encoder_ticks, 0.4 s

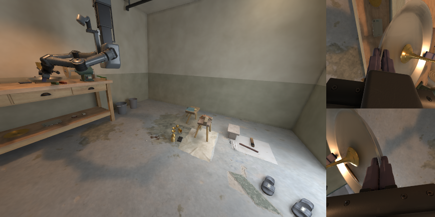R joints 93 50 -106 61 -53 44 -61, 633 -339 995, 18 64 -75, -4 -76 -65, 6. L joints 66 17 -63 72 -54 -13 131, 644 -65 990, 34 -63 -69, -5 -75 66, 7. Torso joints 429. Base. Camera 479 1611 1156, -62 -70 -36, -75 66 3
3102,2614,839,2740,1442,2544,1359,6,2797,2240,1326,2873,1435,1899,3534,7,429,0,0,2048

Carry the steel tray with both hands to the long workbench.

3106,2614,832,2736,1443,2558,1338,0,2798,2241,1329,2871,1430,1886,3554,0,429,88,-90,2049
